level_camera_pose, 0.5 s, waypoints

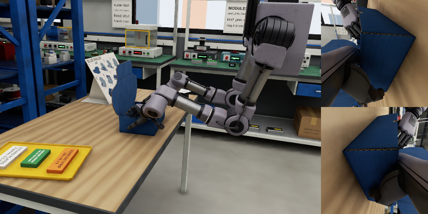R -58 470 1382, -71 69 15, -26 -5 -96, 3, tips 13 38 123, 21 55 124, 5 57 125, -12 59 121, -32 64 109. L -115 457 1143, -71 68 18, -16 9 -98, 39, tips 15 -23 124, 23 -79 125, 5 -75 125, -13 -71 122, -33 -72 109. Base. Camera 498, 1 30 95, 100 -4 0
R485617595429569515474495404003t500500500i500500500m500500500r500500500l500500500 L471614536429568518484509402039t500500500i500500500m500500500r500500500l500500500 B500500500

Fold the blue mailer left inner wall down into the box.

R486621596428568514476495403000t508539477i498480490m500487494r501495498 L471614535429568517484507402041t500505500i499506500r500495500l499496500
